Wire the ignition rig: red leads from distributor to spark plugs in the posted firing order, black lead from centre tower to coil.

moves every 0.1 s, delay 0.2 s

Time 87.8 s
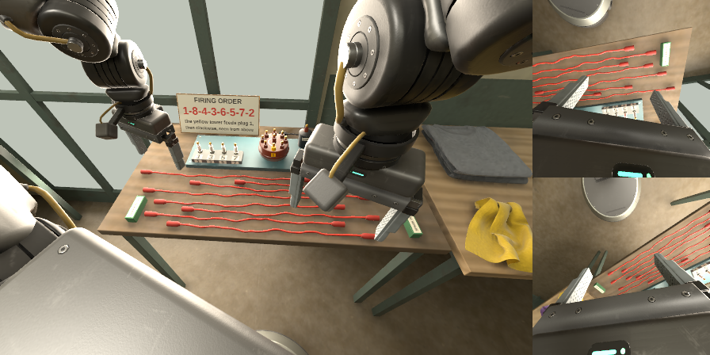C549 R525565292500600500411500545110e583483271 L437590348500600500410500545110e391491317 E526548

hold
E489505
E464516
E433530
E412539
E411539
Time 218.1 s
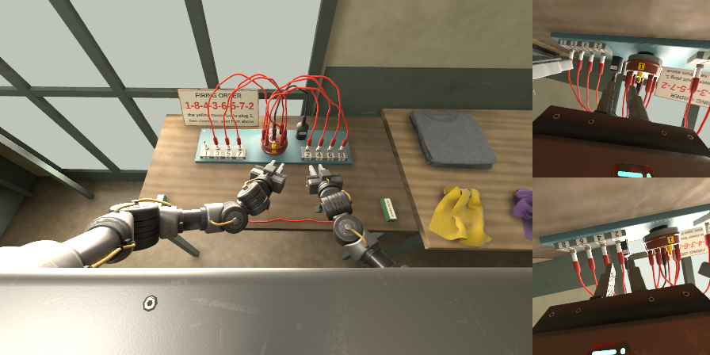C561 R546673364490543590401500489024e588636247 L511666362536543583408500540024e424622291 E500560

R502501496498499497500 L494504496500501506500
R504502492497498494500 L490506492499502512500
R506502488497498492500 L486508487499504516500
R508502485496498491500 L483508485498504519500
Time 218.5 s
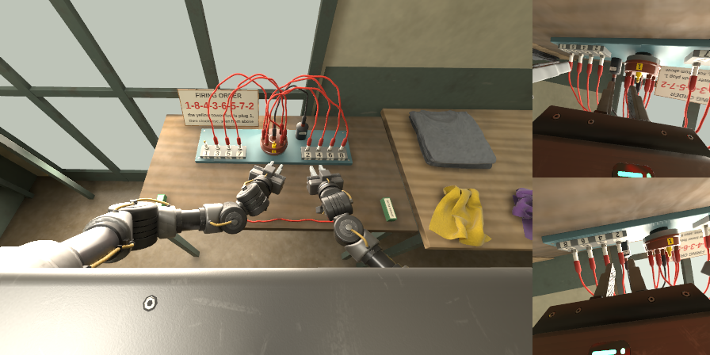C561 R547673363491545589401503488024e588636247 L510667361535545582409495541024e423622292 E500560

R508503485495497490500 L482509484498504520500
R509503485494497490500 L481509484498505521500e493493508
R509504485494497490500 L480510484497505521500e493492509
R509504484494496489500 L480509484496505521500e494492509
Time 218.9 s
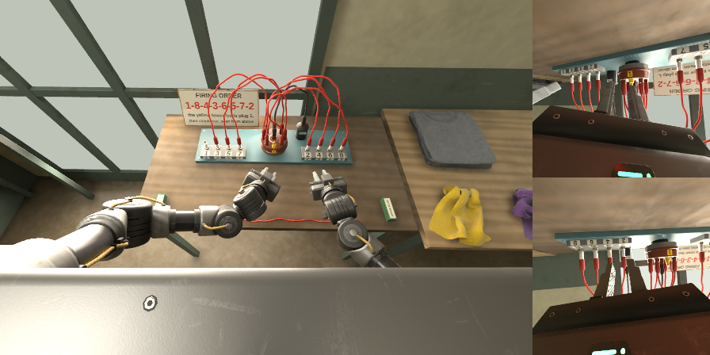C561 R550674357494551586402514484024e591635245 L503670356526555579416473547024e420621293 E500560

R509504484493496488500 L480508483496505520500e494493508
R510505484492495488500 L478508483495505520500e493493507
R510505484492495488503 L477508484494505520503
R511506484491494487500 L477507484493506519500
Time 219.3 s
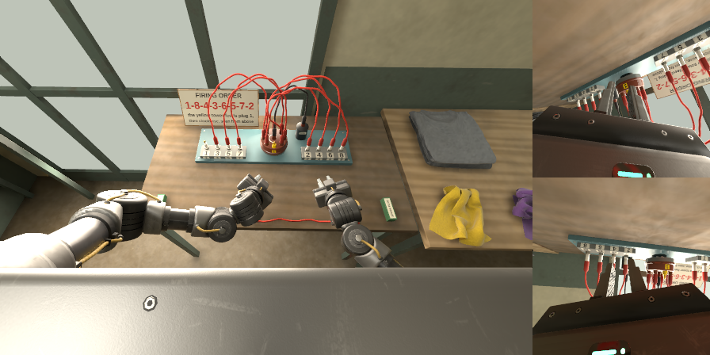C561 R553676351498559580407527477024e595634243 L495673349515564575430453554024e417618296 E500560

R511506483490494486500 L476507483492507518500
R511506483490493486500 L474505483491508517500
R511507483489492485500 L474505483490509517500
R512508485488491485500 L474504484490509515500
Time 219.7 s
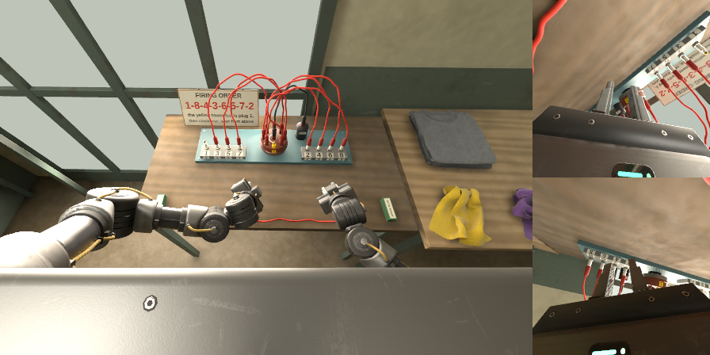C561 R557678344503569572415540465027e599633243 L485676342504574568449443565027e412616297 E500560

R512508485488491485500 L474504484490509514500
R513508485487491485500 L474504486489509513500
R512508486487491486500 L474503487489509512500
R512507487487491486500 L474503488489508510500
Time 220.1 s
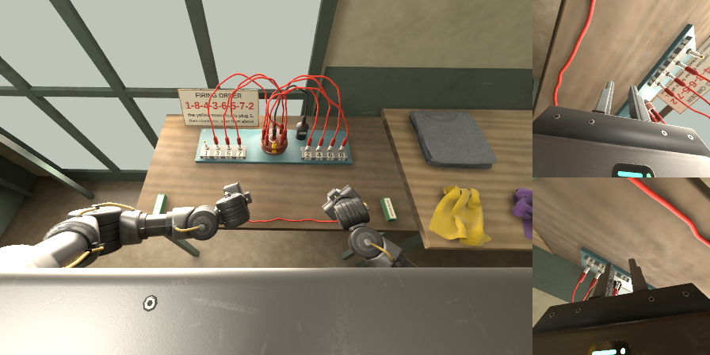C561 R562681338510578561430549448027e604631245 L475678336495582557470445578027e405620288 E500560

R512507487486491486500 L474503489490508510500
R512507488486491486500 L474504490489507509500
R512507488486491487500 L475504491489506509500
R512506488485491488500 L474505491490505509500
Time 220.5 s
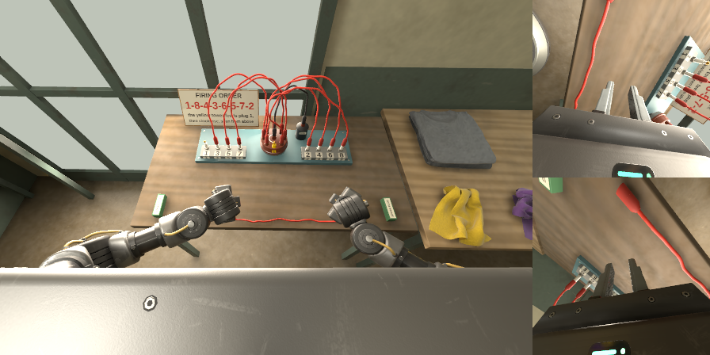C561 R567684333519586548447550431027e608628251 L465679331489589545488454588027e402627272 E500560

R512505488485491488500 L474505492490505509500
R511506489484491488500 L473506493490504509500
R511505489484491489500 L473507493489503508500
R512505489483491490500 L473508494489502508500
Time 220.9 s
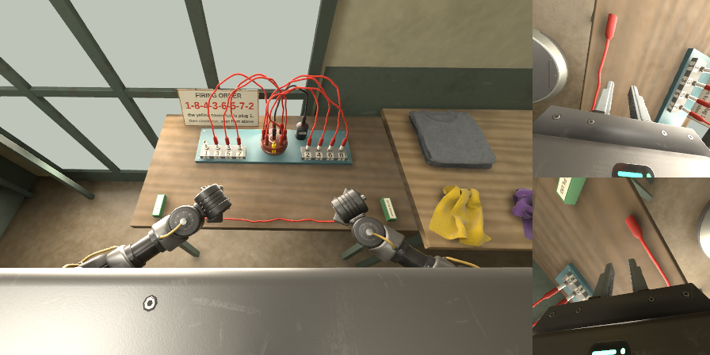C561 R572686328529590533465542417027e608628254 L454681328481593532499467594027e405632261 E500560

R513504489483491490500 L473510493489501509500
R512504489483491490500 L474510494489500509500
R512504489483491490500 L473510494489499509500
R512503490484492491500 L474511495490498508500
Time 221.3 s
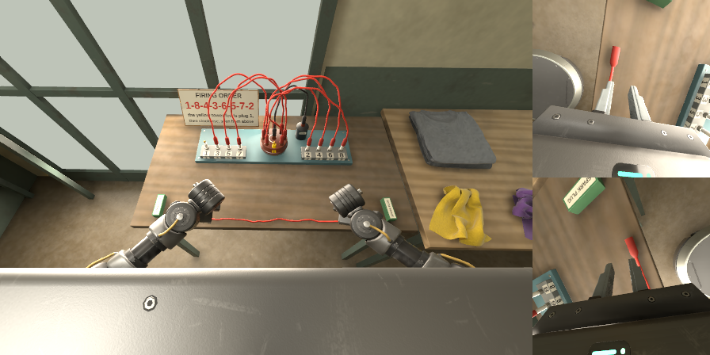C561 R577688323539591516481525405027e605629255 L444685325471594519505482598027e408634257 E500560

R511502491485492492500 L475511495490498508500
R508501493488494495500 L481508497492498506500
R506501495492496496500 L487505498495499504500
R503501497496498498500 L494502499498499502500
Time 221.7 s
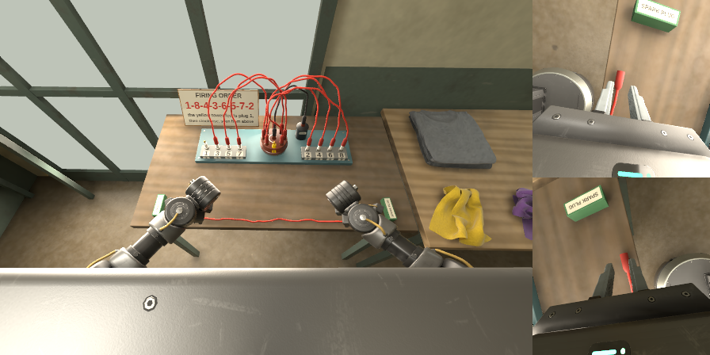C561 R581689319548588502494506400027e602630257 L434689323460592505504496600027e409634258 E500560

L498501499499500501500
L500500500
hold
hold
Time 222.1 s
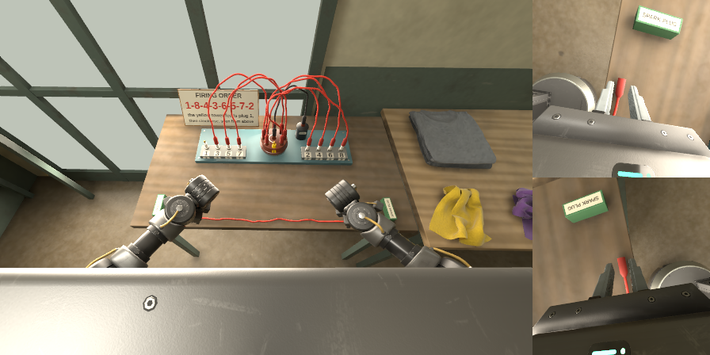C561 R582690318550587499497500400027e601630258 L431690323458591501503500600027e409634259 E500560

R501505500500500500494 L500505500500499500494
R501510501500501500500 L500510501
R501516501 L500516501
R500518501500501500500 L500518501500499500500
R500517500 L500517500
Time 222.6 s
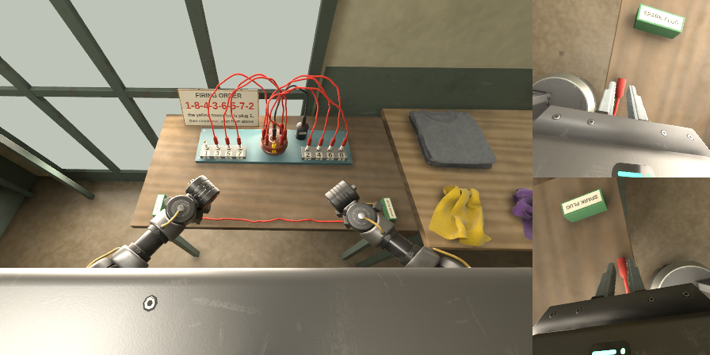C561 R582692319550587498496500400021e601630258 L431692323458591501502500600021e410634260 E500560

R500512500 L500512500
R500507500 L500506500
L500502500
hold
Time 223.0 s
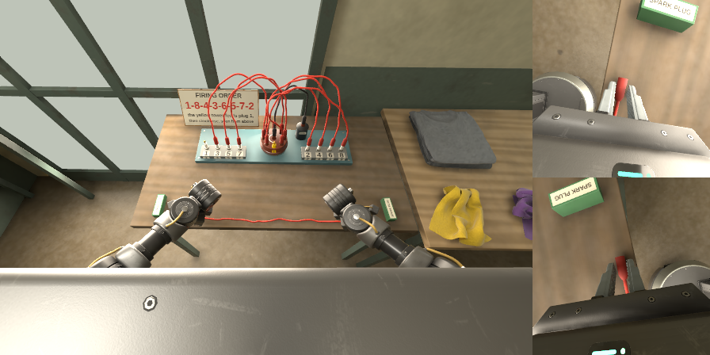C561 R583698319550586498496500400021e598631258 L431698323458591500501500600021e411634260 E500560

hold
R500499500500500500479 L500500500500500500479
hold
R500500500
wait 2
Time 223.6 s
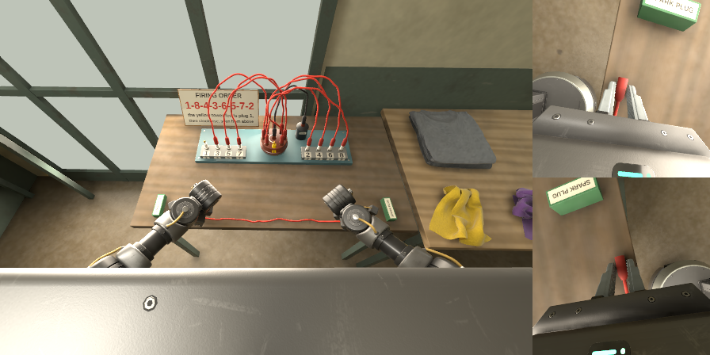C561 R583699319550587498496500400018e598631259 L431699323458591501501500600017e411634261 E500560

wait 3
R499497501 L500497501501500500500
R499493502501501501500 L499493502502499500500
R497488506505503501500 L497488506505496500500
R495486510508506502500 L495486511509494499500
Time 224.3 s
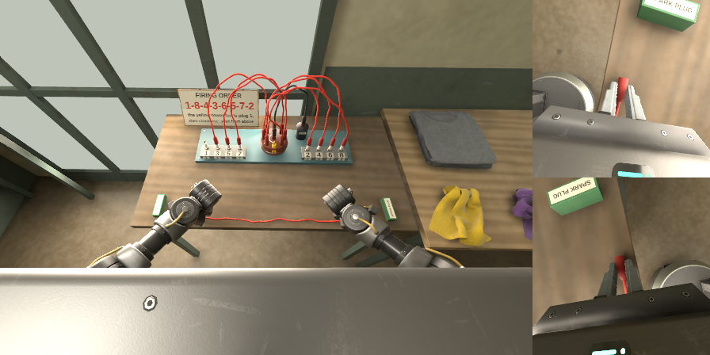C561 R582698319550587498496500400016e598631259 L431698324458591501501499600016e411634261 E500560

R492485515512508503500 L494485517513491498500
R491486518514510504500 L492486521515489498500
R489486520515510504500 L492486523516487497500
R489486521514511505500 L491487523516487497500
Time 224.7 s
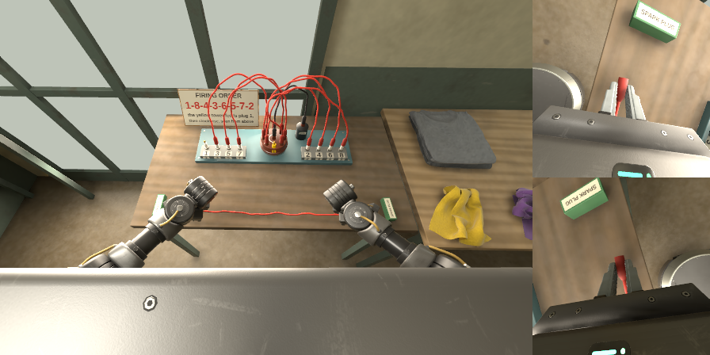C561 R580693323547588505487512402016e599630260 L429693329459591509492486599016e407632261 E500560

R488486521514511506500 L492487522516487496500
R487485521515512507500 L492486523516487495500
R486485520515512507500 L493486523516488494500
R486485520514512507500 L492487523516488494500
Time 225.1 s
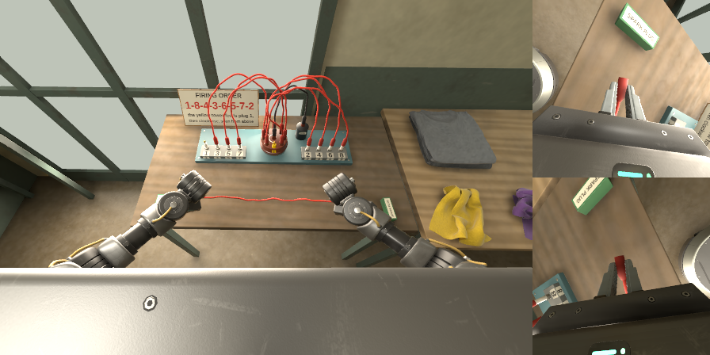C561 R576687332542589515471530409016e600629263 L426687338460589522473466590016e401629264 E500560

R485485520514512507500 L493487523516488494500
R484485520514513507500 L493488523516488493500
R484485520514513508500 L494488523515488492500
R483485519514512508500 L494488523515488491500
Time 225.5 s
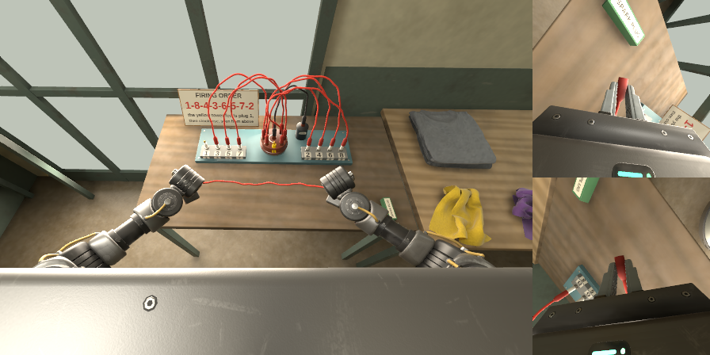C561 R571682339538589525455541421016e600627268 L423683346463587533458452577016e397627267 E500560

R482485519515512508500 L495488523516489491500
R482485519515512509500 L495489523516490491500
R481486520515512509500 L496490523515491490500e504503496
R479486519515511510500 L497490523515492489500
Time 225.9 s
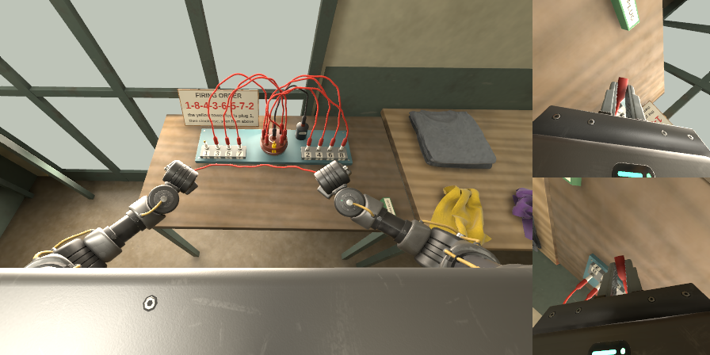C561 R564676347534587536438550440016e600625274 L421678355466583545440444558016e394625268 E500560

R477486520515510510500 L499491521515492488500
R475487520515509511500 L500491520515493487500
R472488520515508511500 L503492515514494486500
R470488519515507512500 L504491513515495486500
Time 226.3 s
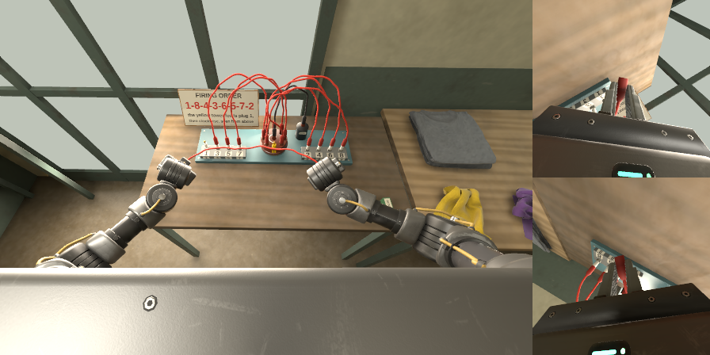C561 R554670355529581550422551464016e599622282 L420674365473576559424445536016e397627266 E500560

R468489518514506514500 L506492510514496485500
R466490517514505515500e480502508 L507493509514497484500
R464492515514503515500 L510494510513498483500
R463492515514502515500 L511495512512499483500
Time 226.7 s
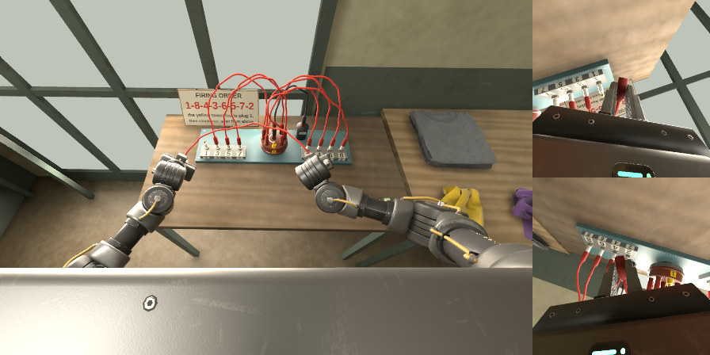C561 R544666362522575562412543480016e595619289 L421671370482569570414455522016e401630260 E500560

R463494515513501516500 L513495516512500483500
R461495517512500517500 L514495519512501483500
R460497518512498517500 L516496522511502483500
R461497520511497517500 L516497524510502483500
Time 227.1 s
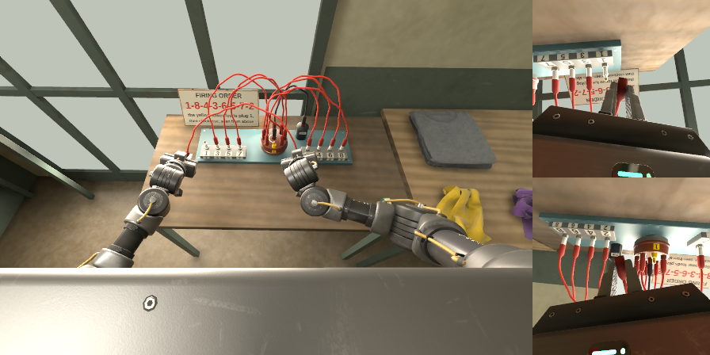C561 R528663370508565576403524490016e586622289 L427669376497557582404476513016e405633256 E500560

R465499524510498515500e479505498 L515498527508502485500
R472501527507498512500 L514500529506502488500
R481503531504498507500 L510502532504502493500
R489505532502499503500 L508504532502501496500
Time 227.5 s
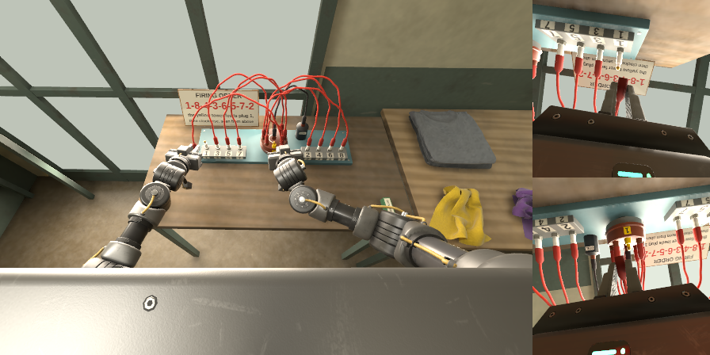C561 R513662379494553585401504490016e576626286 L433668386511545589401495514016e409633261 E500560

R495506529 L505506528
R498507523 L504507522
R499507514 L502506514
R499504508 L501504508
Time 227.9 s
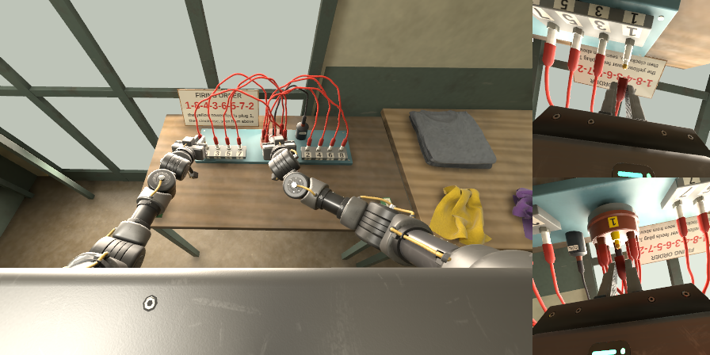C561 R509664390491550586401500489016e568624290 L436670398514542590401500515016e414631272 E500560

R500502503 L500503503
hold
hold
hold
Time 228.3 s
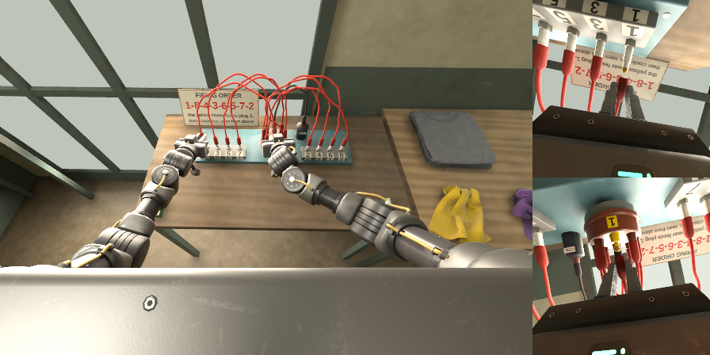C561 R508665393491550586401500489016e565623292 L436671401514542590401500515016e416629277 E500560

R500502499 L501502499
R500505499 L501504499
R500507499 L501507499
R500508499 L500507500
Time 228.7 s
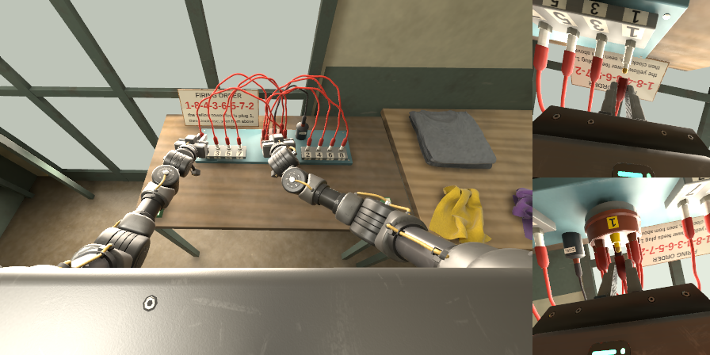C561 R508666393491550586401500489016e565623292 L436672401514542590401500515016e416629277 E500560

R500507499 L500508500
R500506500 L500506500
hold
hold
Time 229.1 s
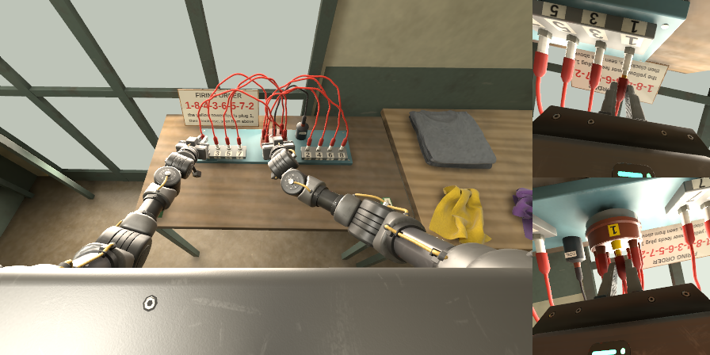C561 R508669393490550586401500489016e564623291 L436675401514542590401500515016e417629278 E500560

R501503500 L500502500
hold
hold
R501510500 L500509500
R501517500 L500516500
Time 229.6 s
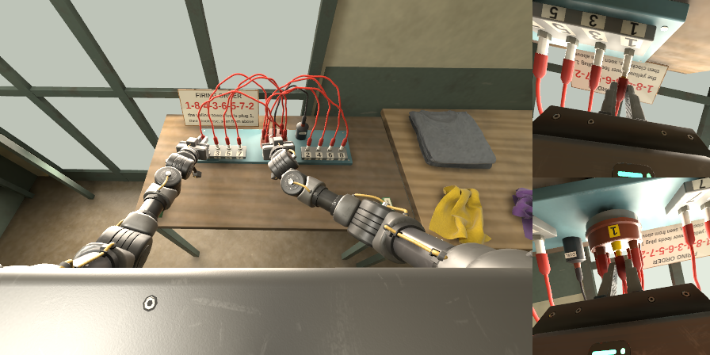C561 R508669393490549586401500489016e564623292 L436675401514542590401500515016e417629278 E500560

R501522500 L500521500
R501524500 L500523500
R500525500 L500524500
L500520500496500501500
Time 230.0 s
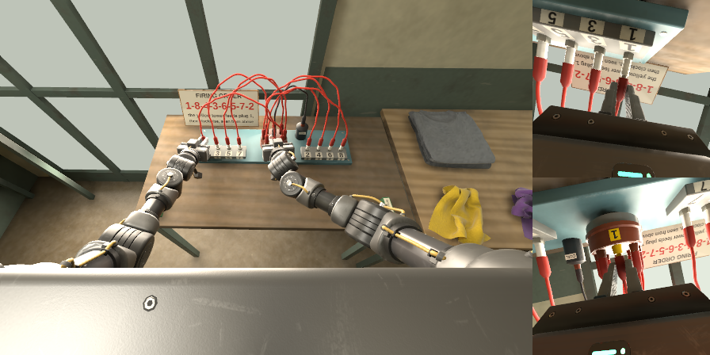C560 R508671395490547588401499489016e562623293 L436677403514539591401500515016e418629281 E500560

hold
hold
R500510499e508500501 L501509500
R500501499 L501500500
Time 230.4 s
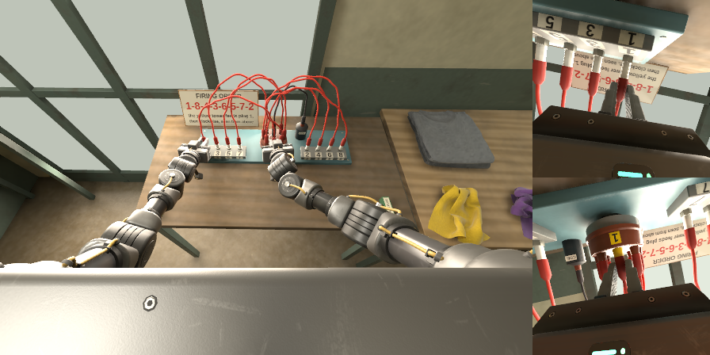C560 R508672396490546588401499490016e560623294 L436678403513538592401499515016e419629283 E500560

R500499499 L500498500
hold
hold
R500498499499500500510 L500498499500500500510
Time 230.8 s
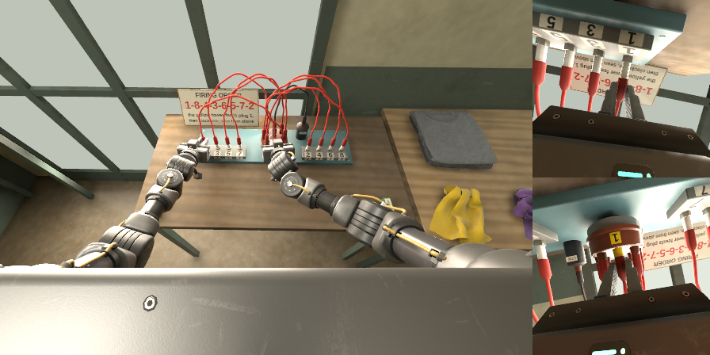C561 R508671393491549587401500489016e564623291 L436677400513541590401500515016e418629277 E500560

R500499499499500500508 L500498499500500500508
hold
hold
hold
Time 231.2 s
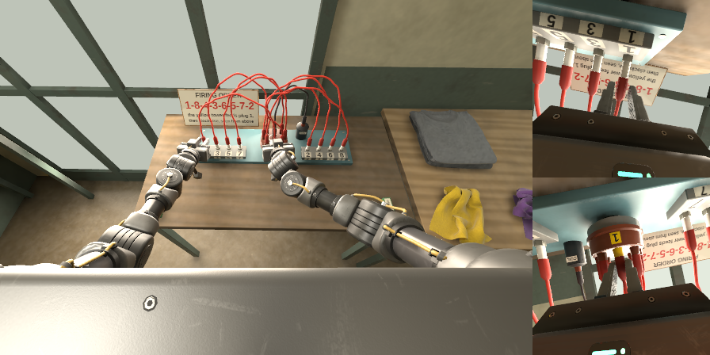C561 R508671393491550586401500489020e563623291 L436677400513542590401500515024e418629278 E500560

R501499498 L500499498
R501496493500500500503 L499497493500500500503
R502492484 L498493484
R503489475500500500516 L497490474500500500513
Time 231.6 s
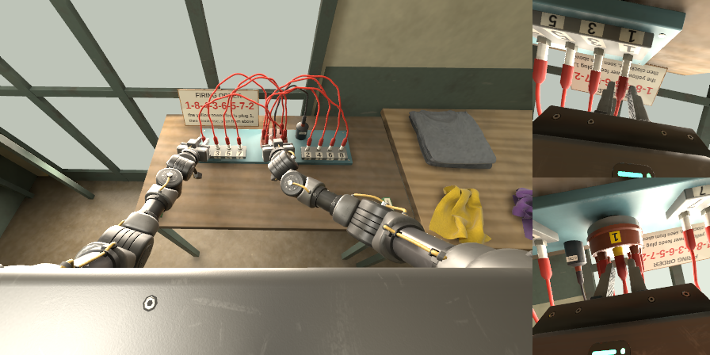C561 R508671393491550586401500489024e564623291 L436677400513542590401500515024e418629278 E500560

R508487467 L496488466
R512486462501500500514 L496487462500500500514e482508460
R520486459 L497486459e482506458
R525486456500500500507 L499485457500500500507
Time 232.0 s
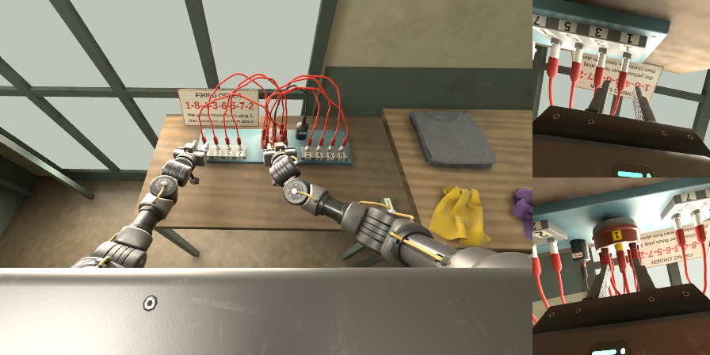C561 R510667384491551586401500489040e570626287 L435674391513542590401500515040e414632268 E500560

R529485456e539502479 L499485456
R530485456e536501480 L499485457
R526488464e528500482 L500488464
R518492474e518501485 L500491474
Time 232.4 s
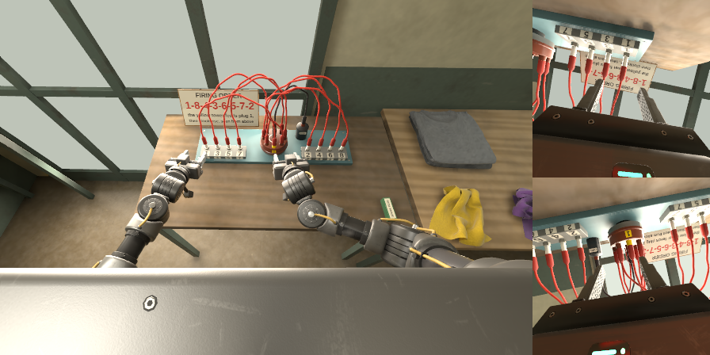C561 R519661367490551586401500489060e584628278 L434668374513543589401500515060e407634250 E500560

R510495486e509501491 L500495486
Re503501496
R501500500
hold
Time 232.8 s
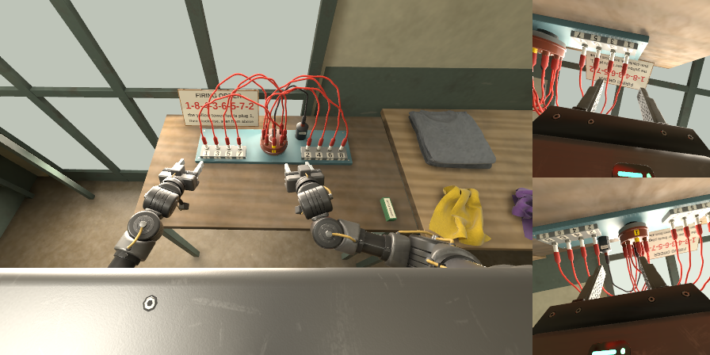C561 R526657356490551586401500489060e593629273 L434664363513542590401499515060e404634240 E500560

hold
hold
hold
hold
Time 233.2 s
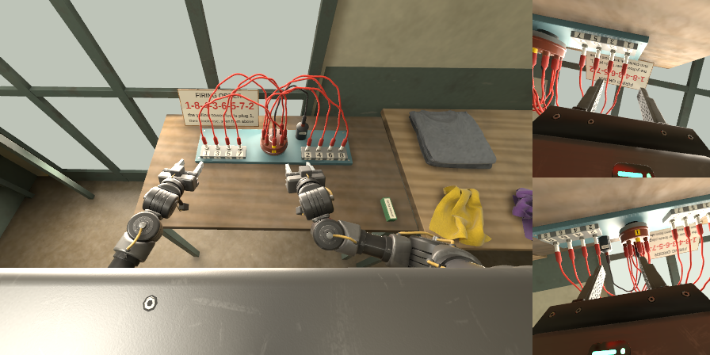C561 R527657355491550586401500489060e593629272 L434664363513542590401499515060e404634239 E500560

R500500500
hold
hold
hold
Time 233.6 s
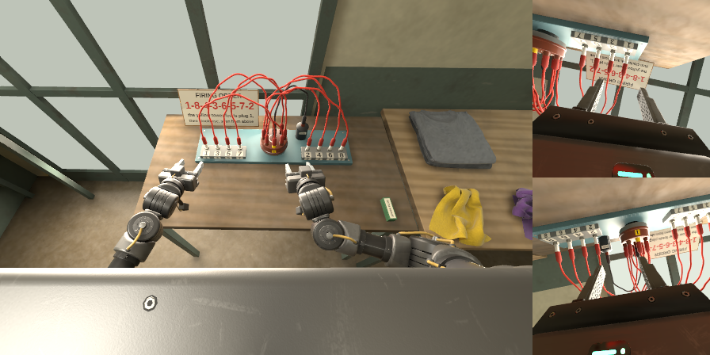C561 R527657355491550586401500489060e593629272 L434664363513542590401500515060e404634239 E500560

hold
hold
hold
hold
